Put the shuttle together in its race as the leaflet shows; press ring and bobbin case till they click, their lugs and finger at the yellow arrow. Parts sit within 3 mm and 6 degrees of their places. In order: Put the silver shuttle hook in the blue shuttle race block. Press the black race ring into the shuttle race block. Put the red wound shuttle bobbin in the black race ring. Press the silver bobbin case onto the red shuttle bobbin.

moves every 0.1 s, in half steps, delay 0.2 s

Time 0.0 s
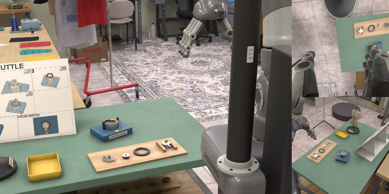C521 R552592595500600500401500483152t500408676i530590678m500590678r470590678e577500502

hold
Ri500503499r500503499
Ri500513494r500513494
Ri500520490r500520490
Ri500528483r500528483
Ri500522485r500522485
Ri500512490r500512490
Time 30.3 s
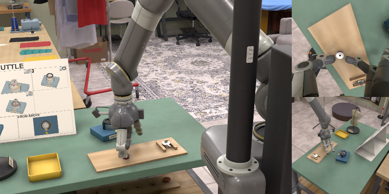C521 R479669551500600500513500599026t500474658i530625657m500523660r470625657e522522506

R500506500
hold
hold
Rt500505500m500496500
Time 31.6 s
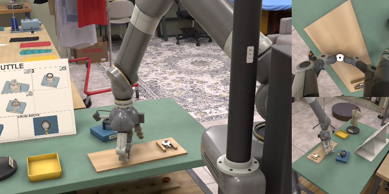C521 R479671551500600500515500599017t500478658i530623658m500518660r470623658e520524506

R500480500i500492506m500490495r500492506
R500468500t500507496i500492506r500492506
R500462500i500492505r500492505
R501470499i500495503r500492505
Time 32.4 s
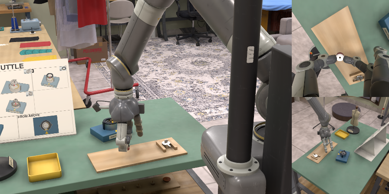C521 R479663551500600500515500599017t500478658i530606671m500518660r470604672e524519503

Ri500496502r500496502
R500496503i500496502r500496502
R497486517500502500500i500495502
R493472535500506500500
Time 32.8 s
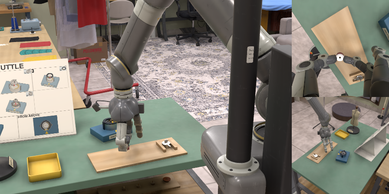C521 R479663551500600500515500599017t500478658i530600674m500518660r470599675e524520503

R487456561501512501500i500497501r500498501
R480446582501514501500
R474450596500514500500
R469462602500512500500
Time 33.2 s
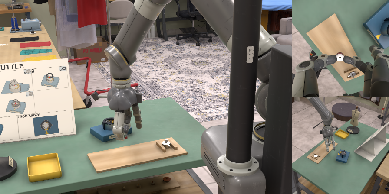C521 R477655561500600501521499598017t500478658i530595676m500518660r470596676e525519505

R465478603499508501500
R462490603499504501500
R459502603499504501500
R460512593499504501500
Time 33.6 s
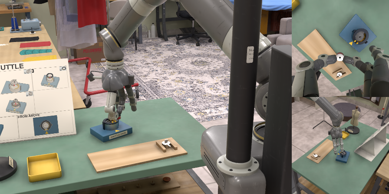C521 R470648584500600500529500596017t500478658i530595676m500518660r470595676e522526515

R473526564
R486536534
R493528513
R497516503
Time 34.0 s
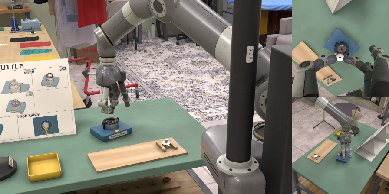C521 R463652602500600498530502595016t500478658i530595676m500518660r470595676e516542528

R500506500
hold
hold
R501508499499502501500
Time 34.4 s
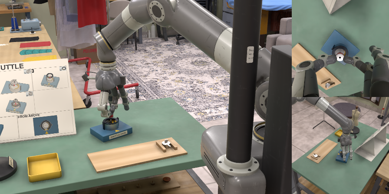C521 R462655603499600499530501595016t500478658i530595676m500518660r470595676e515545530

R501516499
R501516501
R500514500
R500512500
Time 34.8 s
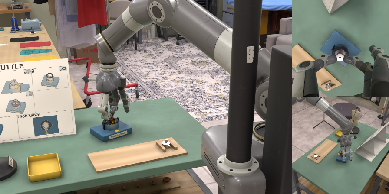C521 R462657602499600498531502595016t500478658i530595676m500518660r470595676e515546531

R500512500
R500510500
R500508500
hold
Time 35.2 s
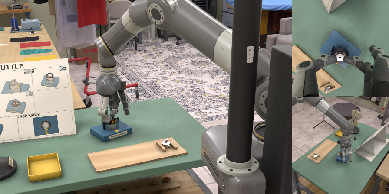C521 R462660603499600498531502595016t500478658i530595676m500518660r470595676e514547531

R500502500
hold
hold
Rt500505497i500499500m500493497
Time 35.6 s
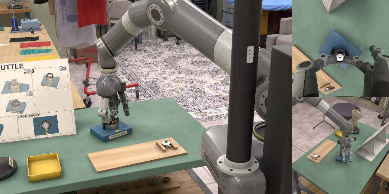C521 R462661603499600498531502595016t500478658i530595676m500518660r470595676e514548531

Rt500502499i500499500m500497499
Rt500499500i500501500m500501500
Rt500498500i500501500m500502500
Rt500496500m500504500
Rt500497500
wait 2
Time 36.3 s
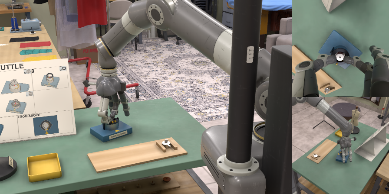C521 R462661603499600498531502595019t500477658i530596676m500519660r470595676e514548531

R503496500t500505500i500529481m500498501r500529480
R504476499500498500500t500504499i500528482m500497499r500528482
R513454493500494500500t500506498i500516490m500493497r500517489
R542456472501480501500t500507497i500494504m500490495r500494504
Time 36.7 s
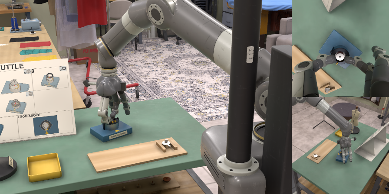C521 R463660602499600498531502595020t500477658i530610668m500520660r470609669e514548531

R574472452503466500500t500499500i500504496m500500501r500504497
R593486441503456500500t500498501
R602498438503452500500t500499501
R605508435504450499500
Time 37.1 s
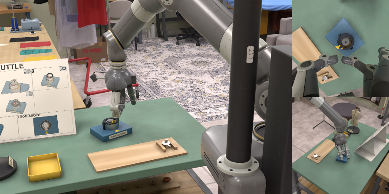C521 R474652595498600500512500599010t500481657i530618662m500514658r470619662e521534526

R605512435504450499500t500501500i500502499r500502498
R605514435503452497500
R600516436503452497500
R581524448500462497500r500503497
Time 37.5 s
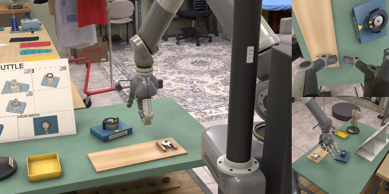C521 R497654580497600503473496596014t500480657i530625656m500517660r470623659e536518519

R554532466500476497500
R527532484500486497500
R510522496
R501510499
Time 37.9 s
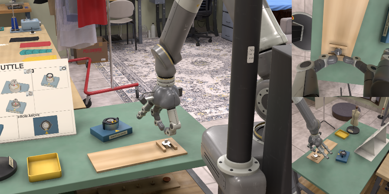C521 R513660570497600505449495586014t500480658i530625657m500517660r470622659e546512517

hold
hold
R500514500
R500528500
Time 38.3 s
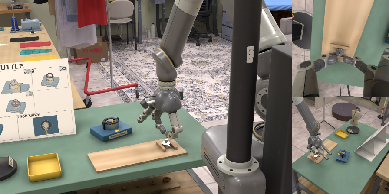C521 R513662570498600504448495586014t500480658i530625657m500517660r470622659e545513518

R499530501
R500524500500500503500
R501516501
R501510501500500500500
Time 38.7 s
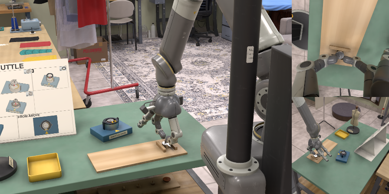C521 R513668570498600504449496586014t500480658i530625657m500517660r470622659e543516521

R500506500
hold
Rt500503501m500496500r500503498
Rt500504501m500495500
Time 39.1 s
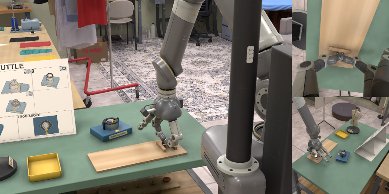C521 R513669570498600504448495586014t500481657i530625657m500517660r470622659e542517523

Rt500504501
Rt500504500m500495500
Rm500495500
Rt500504500m500501500
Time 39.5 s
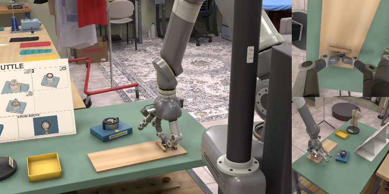C521 R513669570498600504448495586006t500484658i530625657m500513660r470624657e542517523

Rm500501499
Rt500504500
Rt500504500
hold
Rt500501499m500495498r500499501
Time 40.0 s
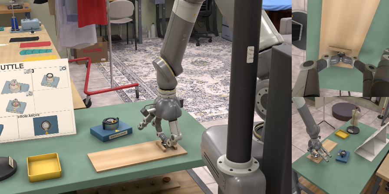C521 R513669570497600504448495586003t500487657i530625657m500513660r470625657e542517523

Rt500507495i500496503m500484491r500494505
Rt500513491i500493506m500475483r500493506
Rt500515490i500492506m500474482r500492506
R500498500t500516490i500492506m500474482r500492506
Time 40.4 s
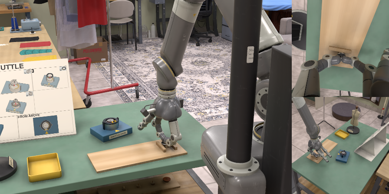C521 R513669570497600504448495586000t500490657i530624658m500511659r470623658e542517523

R500490500i500492506r500492506
R500480500i500492505r500492505
R500468500i500492505r500492505
R500462500i500492505r500492505
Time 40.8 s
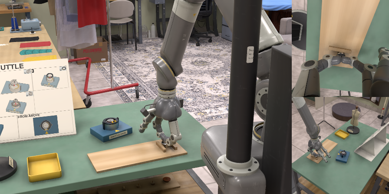C521 R513669570497600504448495586000t500490656i530614665m500510659r470613666e543516522

R500470500i500492505r500492505e507486479
R500484500i500492505r500492505e500492486
R500494500i500492504r500492504
hold
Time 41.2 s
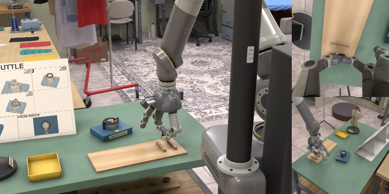C521 R513662570497600504449495586000t500490656i530604671m500510659r470604672e545513518

hold
Ri500497501r500498501
R496498501
R483488511
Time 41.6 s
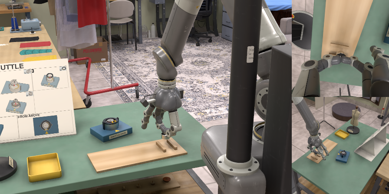C521 R513661570497600504448495586000t500490656i530597675m500510659r470596676e545513517

R466476523500498500500
R439466538501496501500
R418458551501496501500
R408460558500496500500
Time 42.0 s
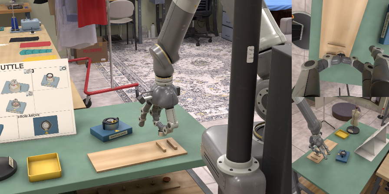C521 R509658573497600504448495585000t500490656i530595676m500510659r470595676e544513517

R404470559500494500500
R401480559500494500500
R400486561501494499500
R401492559503494500500
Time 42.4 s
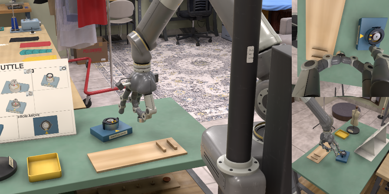C521 R490650585497600504445495583000t500491656i530595676m500510659r470595676e537519521

R408498555501494501500
R432512540
R459526524501496501500
R482524510
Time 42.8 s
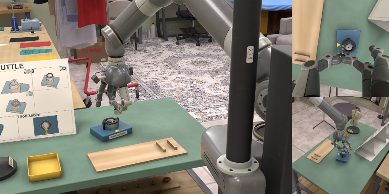C521 R468648599498600504441496581000t500491656i530595676m500510659r470595676e525533529

R497516503
hold
R500502500
hold
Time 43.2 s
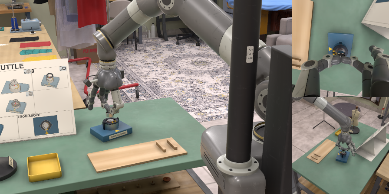C521 R462653602498600504440496580000t500491656i530595676m500510659r470595676e522540532

hold
R503506500500502500500
R503514500
R501518501
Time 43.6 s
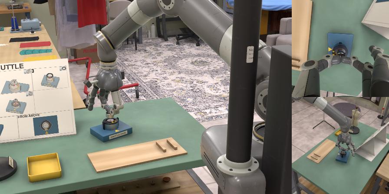C521 R462653602498600504440495580000t500491656i530595676m500510659r470595676e522540532

R500514500
R500512500
R500514500
R500514500
